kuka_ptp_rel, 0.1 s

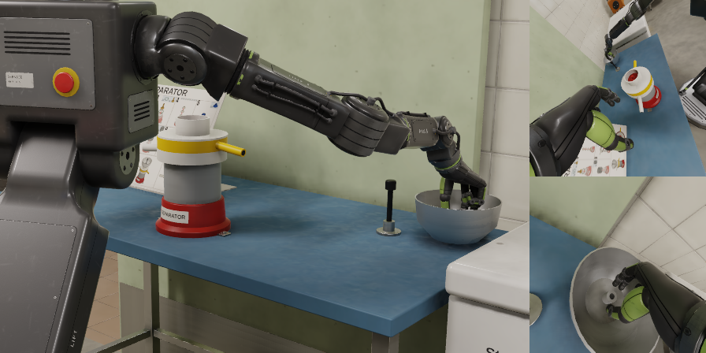R joints 33 60 -28 52 49 -47 26, 506 -658 53, 0 0 -100, 78 -62 0, 38, tips 15 20 125, 24 73 126, 6 73 125, -10 40 66, -21 39 60. L joints 98 40 -71 79 119 -88 -43, 493 141 395, -1 0 -100, 0 100 0, 78, tips 15 -1 125, 24 -94 126, 6 -94 126, -10 -40 66, -21 -39 60. Torso joints 432. Base. Camera -1244 -705 524, 94 26 -22, 27 -96 1

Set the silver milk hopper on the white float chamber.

R: PTP_REL {A1 0.18, A2 -0.69, A3 -0.09, A4 -1.18, A5 -0.11, A6 0.74, A7 -0.53}
L: GRIP(78.2)
